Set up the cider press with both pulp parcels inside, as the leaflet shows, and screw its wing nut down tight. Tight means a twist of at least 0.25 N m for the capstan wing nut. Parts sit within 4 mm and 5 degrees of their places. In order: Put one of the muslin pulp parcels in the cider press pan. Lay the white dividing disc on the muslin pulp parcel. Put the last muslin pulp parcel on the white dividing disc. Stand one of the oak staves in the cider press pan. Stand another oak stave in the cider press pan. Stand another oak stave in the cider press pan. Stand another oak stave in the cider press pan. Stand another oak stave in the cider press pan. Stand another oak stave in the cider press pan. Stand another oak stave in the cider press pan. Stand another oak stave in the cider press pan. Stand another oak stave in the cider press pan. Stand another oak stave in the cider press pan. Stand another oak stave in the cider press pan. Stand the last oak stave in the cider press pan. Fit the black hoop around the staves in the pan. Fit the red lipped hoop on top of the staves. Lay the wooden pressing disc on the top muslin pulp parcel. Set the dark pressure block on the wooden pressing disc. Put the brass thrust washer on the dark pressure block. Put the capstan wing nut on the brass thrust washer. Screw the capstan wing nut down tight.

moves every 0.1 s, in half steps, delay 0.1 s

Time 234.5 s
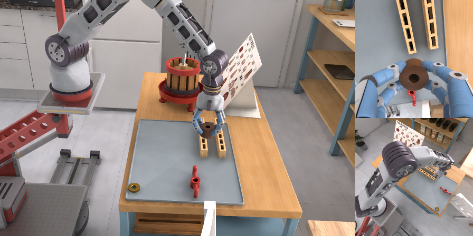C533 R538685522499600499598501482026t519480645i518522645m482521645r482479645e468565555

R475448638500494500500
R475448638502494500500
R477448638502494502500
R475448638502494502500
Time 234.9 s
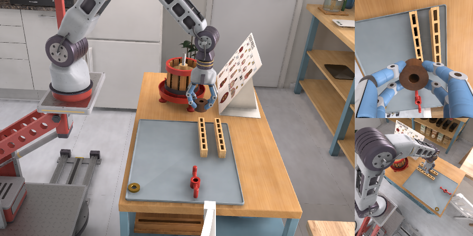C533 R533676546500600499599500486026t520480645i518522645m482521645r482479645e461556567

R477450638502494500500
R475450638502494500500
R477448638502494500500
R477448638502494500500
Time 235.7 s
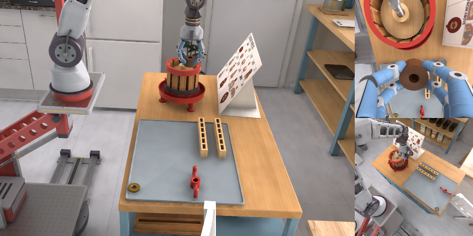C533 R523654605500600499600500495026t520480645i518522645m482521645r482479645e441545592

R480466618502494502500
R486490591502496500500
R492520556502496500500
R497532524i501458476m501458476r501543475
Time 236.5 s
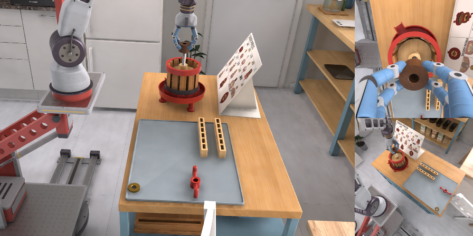C533 R519653628499600499600501499026t520480645i518522645m482521645r482479645e442546598

R500500500
R500504500
R502510498
R502514498
R500514500
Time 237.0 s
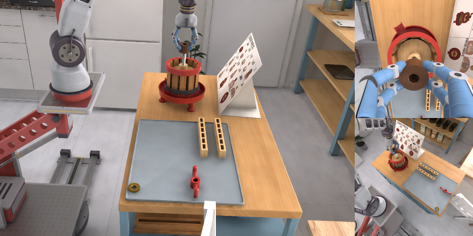C533 R519654628499600499600501499026t520480645i518522645m482521645r482479645e442546598

R498512500
R500516500
R500530500
R500546500
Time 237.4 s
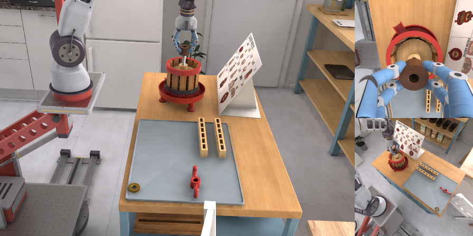C533 R519658628499600500600501499026t520480645i518522645m482521645r482479645e444547599

R500556500
R500554500
R500538500
R500520500
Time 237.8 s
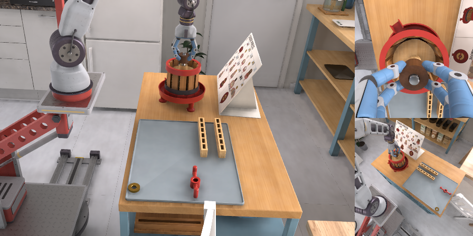C533 R519668628499600499600501499026t520480645i518522645m482521645r482479645e449550601

R500508500
hold
hold
R500500500t499522490i500466484m500467484r500534484
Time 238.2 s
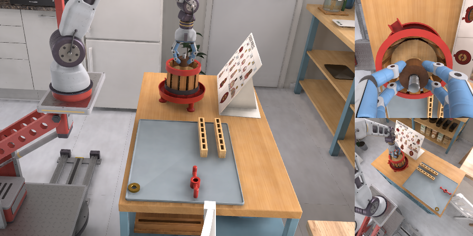C533 R519670628499600499600501499027t520479645i518522645m482521645r482478646e450550601

R500498500t500508497i500487496m500488496r500513496
Rt500499500i500500501m500500501r500500501
Ri500501500r500499500
Rt499500500m500501500
Rt499500500i500500499r500500499
Rt500498500i500502499m500502499r500499499
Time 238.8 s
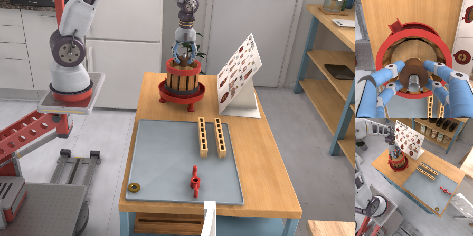C533 R519670628499600499600501499032t520477645i518525646m482524646r482476646e449550601

R500496500t499493500i500506500m500507499r500493500
R500470500t499489501i500510501m500511500r500489501
R498440498t499496501i500503501m500504501r500496501
R495420487496500499500t500497501i500503501m500503501r500497501
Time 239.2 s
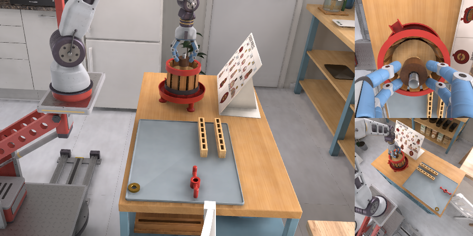C533 R519666628499600499600501499047t519468646i518531646m482532646r482468646e448549601

R491420467494500499500t500496500i500504500m500504500r500497500
R482452434492500500500m500504500r500496500
R475492402492500500500
R469526380491500502500
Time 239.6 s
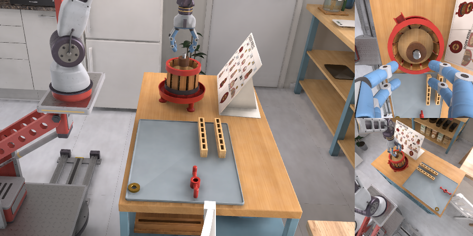C533 R517654619500600496600500499055t519464646i518535646m482535646r482465647e440545596

R465538371492500500500
R466546369492500500500
R464546369492500500500
R466546369492500500500
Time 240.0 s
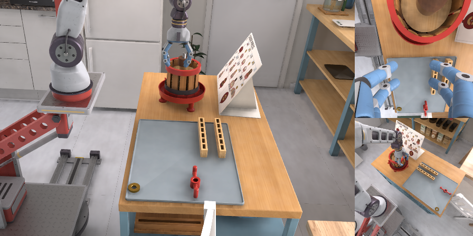C533 R510661593499600491600501499056t519464646i518536646m482536646r482464647e435543589

R465544371492500500500
R465544371490500500500
R466544369490500500500
R466546369490500500500
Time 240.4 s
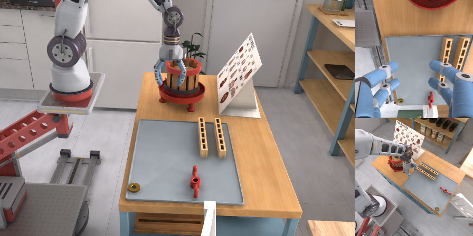C533 R503670567499599486600501499056t519464646i518536646m482536646r482464647e435542582

R466546369492500500500
R466546369492500500500
R466544367490500500500
R468544370490500500500
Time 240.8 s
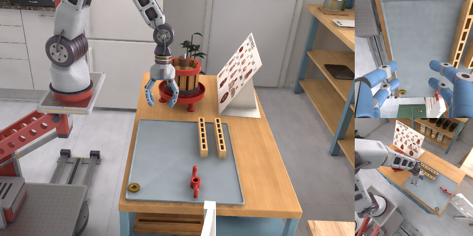C533 R495681537499598481600501499056t519464646i518536646m482536646r482464647e440545570

R468544370490500500500
R466546367490500500500
R466546367490500500500
R466546367492500500500
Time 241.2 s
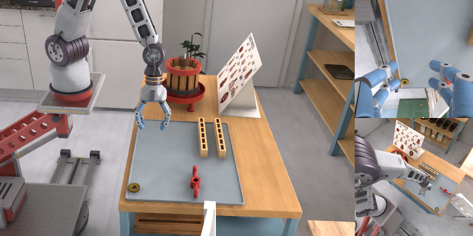C533 R489688514499597476600501499056t519464646i518536646m482536646r482464647e444548559

R468546370492498500500
R468544368490500500500
R468546370490500500500
R470550377490500500500
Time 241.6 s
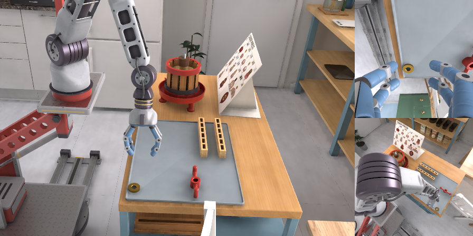C533 R482698488499596471600501500056t519464646i518536646m482536646r482464647e447556543

R473556391492500500500
R485556429492500500500
R494552464
R502532490
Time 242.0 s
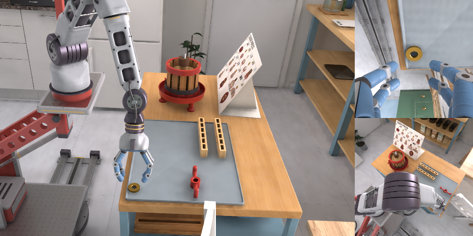C533 R477708470499594467600501500056t519464646i518536646m482536646r482464647e449566527

hold
hold
R502500498
hold
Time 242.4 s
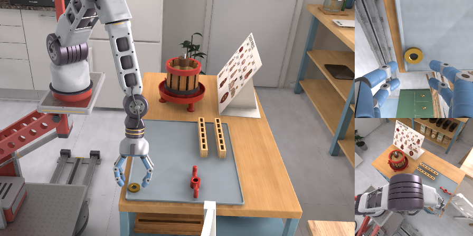C533 R477711469499594466600501500056t519464646i518536646m482536646r482464647e450568525

R500508500
R500520500
R500530500t500503500i500497500m500497500r500504500
R502532500t500507500i500493500m500493500r500507500
R502524500t500510500i500490500m500490500r500510500
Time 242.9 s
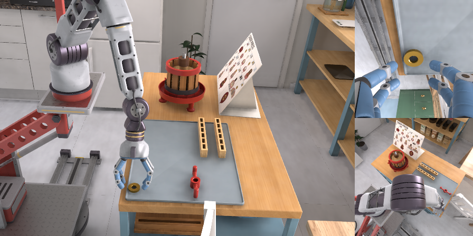C533 R477715469499594466600501500055t519464646i518536646m482535646r482465647e452571523

R500512500t500511500i500489500m500489500r500511500
R500504500t500511500i500488500m500488500r500512500
Rt500498500i500488500m500488500r500512500
Rt500501500i500499500m500498500r500502500
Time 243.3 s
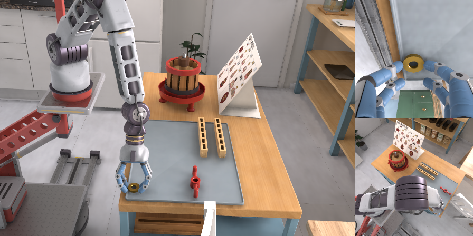C533 R477718469499594466600501500033t519475647i518524647m482522647r482479647e453573521

Rt500507498i500493497m500495498r500505497
Rt500510498i500491496m500495497r500505497
Ri500490497m500495498
hold
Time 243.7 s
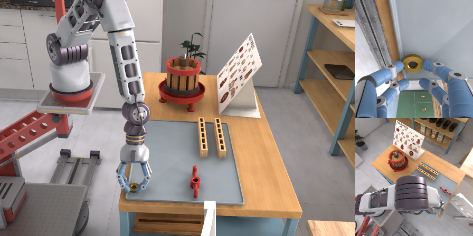C533 R477718469499594466600501500031t518475646i518522646m482515645r482485644e453573521

R500502500
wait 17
R500502500t500505499i500495499
Rt500501500i500499500
Rt500499500i500501500r500499500
Rm500501500
Rt500499500i500501500m500502500r500498500
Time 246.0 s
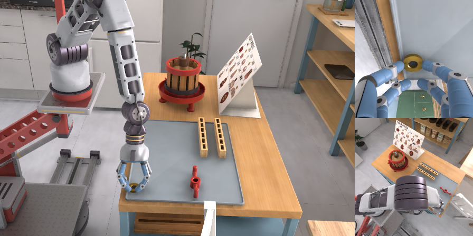C533 R477717469499594466600501500032t518475646i518522646m482514644r482487644e453573522

R500496498t500499500i500501500r500498500
R500474500t500496500i500504500m500504500r500496500
R500454500500504498500t500491500i500509500m500512501r500488501
R496456499505528497500t500490500i500511500m500517502r500483502
R494476499509554496500t500492500i500510500m500517502r500483502
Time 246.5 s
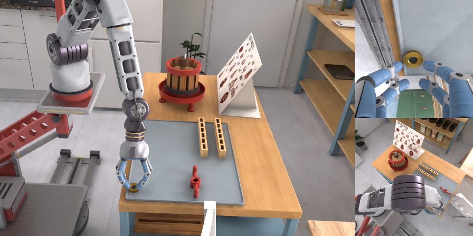C533 R477713469499594466600500499040t518470646i518526646m482518644r482482644e451569524

R494486501513574495500t500496500
R491488502512582494500t500499500r500494501
R491492502509584498500t500501500
R495498505508584502500
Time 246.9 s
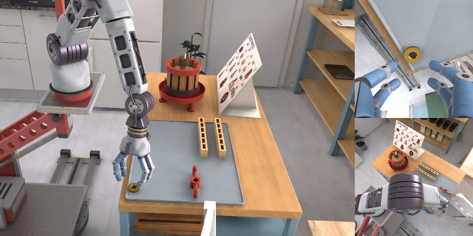C533 R475709469489596475589498455057t518463646i518536646m482535646r482466646e450568525

R497506505505586505500m500501500r500499500
R499512506501586506500
R499516506498584510500
R500514508495580511500
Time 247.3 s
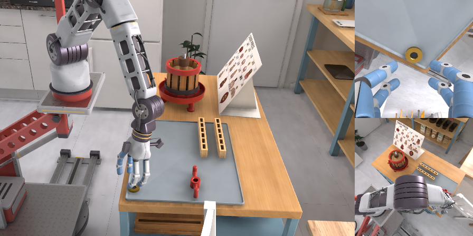C533 R474709471476596489548502412056t518464646i518536646m482535646r482464647e454573522

R500512508495564511500
R501508506496546509500
R500504502497524505500
hold
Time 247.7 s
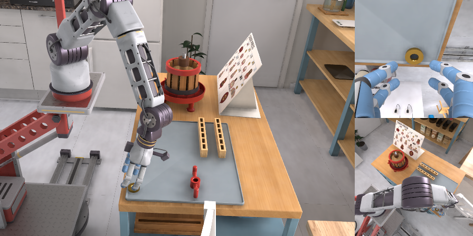C533 R474712473465594500501501400056t518464646i518536646m482536646r482464647e458579518

R500500500
R502500500500500500500
R500500500
R500506500
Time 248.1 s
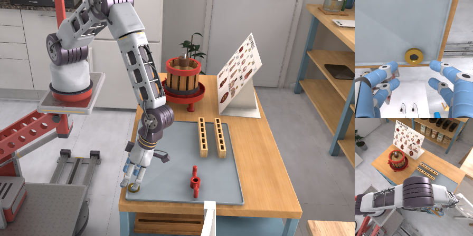C533 R474712473465594500500500400056t518464646i518536646m482536646r482464647e458579518

R498518500
R500530500t500503500i500497500m500497500r500503500
R500532500t500507500i500494500m500494500r500507500
R500526500t500510500i500491500m500490500r500510500
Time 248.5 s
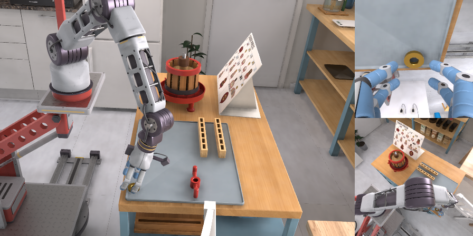C533 R474716473465594500500500400054t518465647i518535646m482535646r482465647e459581517

R500514502t500511500i500489500m500489500r500511500
Rt500511500i500489500m500488500r500512500
R500502500t500512500i500493501m500488500r500512500
Rt500501500i500499500m500495500r500505500
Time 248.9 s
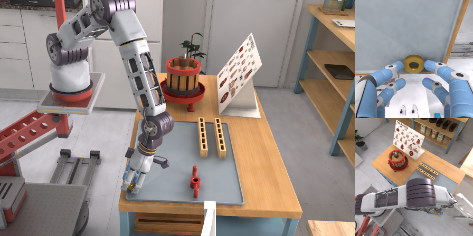C533 R474718473465594500500500400034t518476648i518526647m482520647r482480647e460583516

Rt500506497i500491497m500495497r500505497
hold
Rt500511498i500487497m500494498r500507498
hold
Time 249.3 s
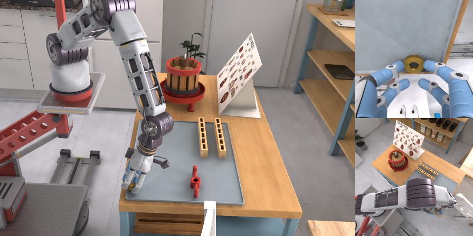C533 R474718473465594500500500400033t518476647i518525646m482515644r482485644e460583516

hold
hold
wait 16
R500500500
hold
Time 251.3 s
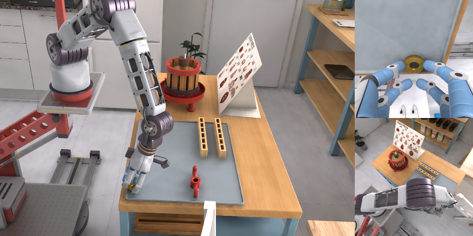C533 R474718473465594500500500400032t518476648i518525647m482511644r482490644e460583516

hold
hold
hold
Rt501506497i500490497m500498499r500501499
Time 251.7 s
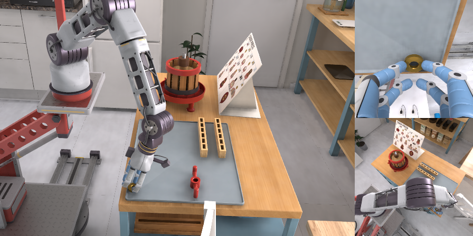C533 R474717473466594500500500400025t518481647i518522646m482511644r482490644e459583517

Rt501506498i500488497m500497499r500503499
Rm500497499
Rt500502499i500493498m500503501r500497501
Rt500494500i500503500m500514503r500485503
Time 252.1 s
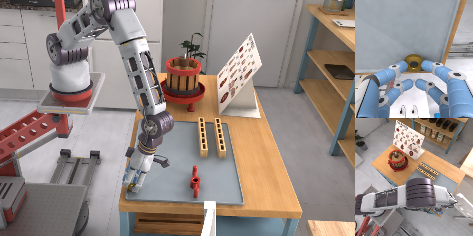C533 R474717473466594500500500400023t518482646i518521646m482509643r482492643e459583517

Rt500488500i500509500m500521503r500478503
Rt500487501i500511501m500518502
Rt500488501i500511501m500511501r500489501
Rt500496501i500505501
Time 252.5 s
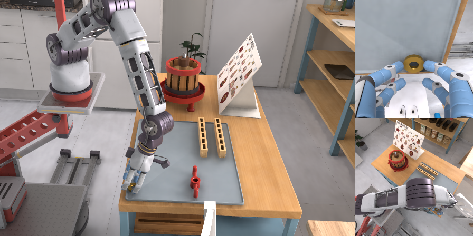C533 R474718473465594500500500400040t518472646i518528646m482526646r482474646e460583516

Ri500501500
Rt500502500i500499500
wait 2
R498504500
R497506497
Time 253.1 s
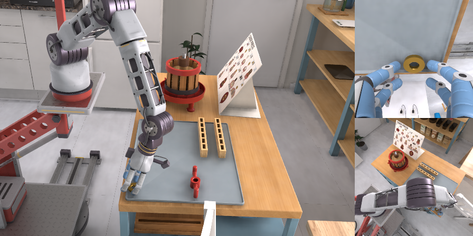C533 R474718473465594500500500400047t518469646i518532647m482531646r482469647e460583516

R495508497
R494510499
hold
hold
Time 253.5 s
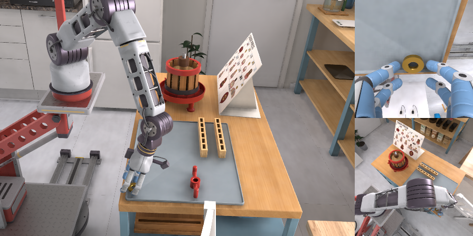C533 R474718472466594500500500400046t518468646i518530646m482531646r482469647e459583516

Rt500503500i500497500m500497500r500504500
Rt500506500i500494500m500493500r500507500
Rt500510500i500490500m500490500r500510500
Rt500511500i500489500m500489500r500511500
Rt501512500i500489500m500488500r500512500
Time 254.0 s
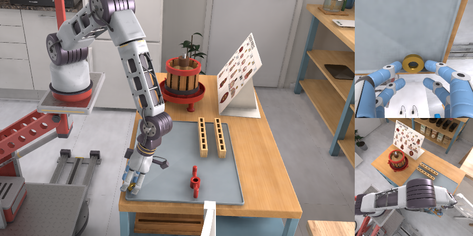C533 R473718473466594500500500400037t518473647i518526646m482522647r482479647e459583516

Rt501506498i500492498m500493497r500508497
Rt501519492i500473489m500478489r500523488
Rt500531485i500458477m500466478r500535477
Rt500526489i500465483m500476486r500523486
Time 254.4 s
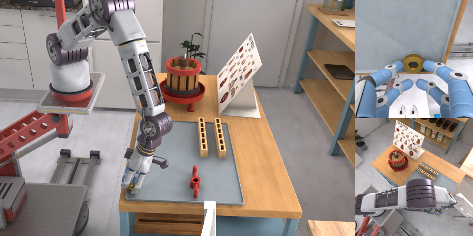C533 R473718473466594500500500400032t518475646i518523646m482507641r482494641e459583516

Rt500520492i500473489m500488494r500511494
Rt500514495i500477490m500489495r500510495
Rt500515495i500475490m500488495r500511495
Rt500516494i500474489m500487493r500513493
Ri500473488m500485492r500514492
R496510501t500518493i500472487m500484491r500515491
R496506501i500471487r500516491
R496504501t500519492i500470486m500483490r500517490
R498500502t500520491i500469484m500482489r500518489
R503494503t500521491i500468484m500481489r500519489
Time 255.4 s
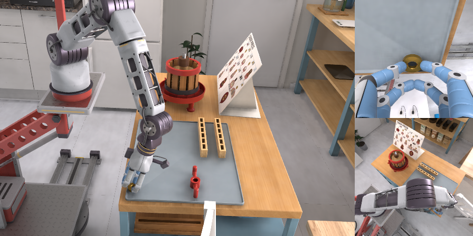C533 R474717472466594500500500400023t518480644i518519645m482506641r482495640e459583516

R512490503t500522490i500467482m500480488r500520488
R520488504i500466481m500479487r500521487
R521488505t500517493i500473488m500486493r500514493
R516492503t500511497i500482493m500494498r500505498
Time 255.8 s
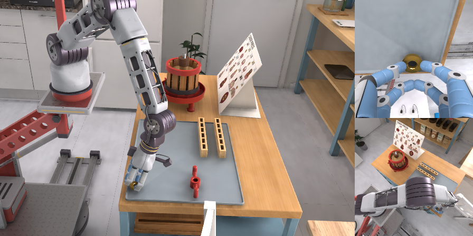C533 R477715473465594500500500400023t518480644i518519645m482506641r482495640e460582518

R506496499t500510497i500484494m500496499r500504499
Rt500514495i500479491m500491495r500509495
Rt500517493i500475488m500486492r500514492
Rt500521491i500471485m500482489r500518489
Rt501524489i500467482m500478487r500521487
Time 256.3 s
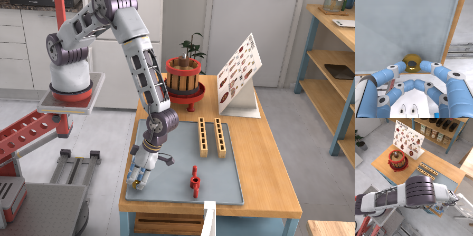C533 R478715473465594500500500400023t518479645i518518645m482506641r482495641e461582518

Rt501527487i500463478m500475484r500525484
R500500502t500528485i500461476m500474482r500526482
hold
hold
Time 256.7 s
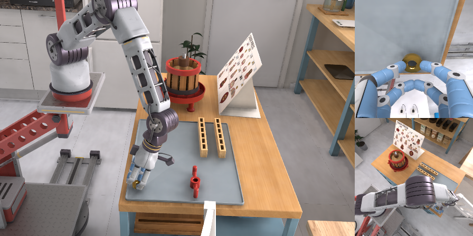C533 R477715474465594500500500400023t518479645i518519645m482505641r482496640e461582518

hold
R500482500
R502460502
R505432522500500498500
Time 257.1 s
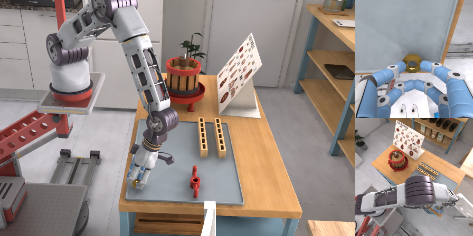C533 R477713474465594500500500400023t518479645i518519645m482505641r482496640e460582518

R512420548
R522424587500500498500
R530440615500500498500
R534450633
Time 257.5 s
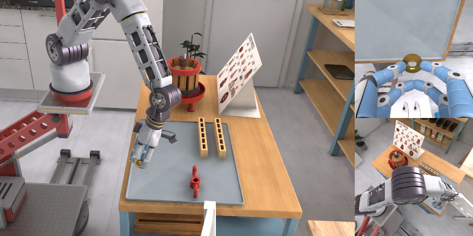C533 R481697489467594500500500400023t518480645i518519645m482505641r482496640e457567532

R533452635502500498500
R533452637503500497500
R533450637
R533450637503502497500
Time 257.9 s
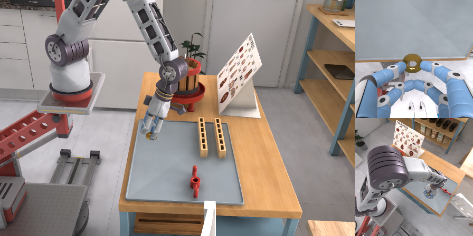C533 R487688513468595500500500400023t518480645i518519645m482505641r482496640e456559546

R535452637
R533452637
R535452637502500498500
R533450637503500497500
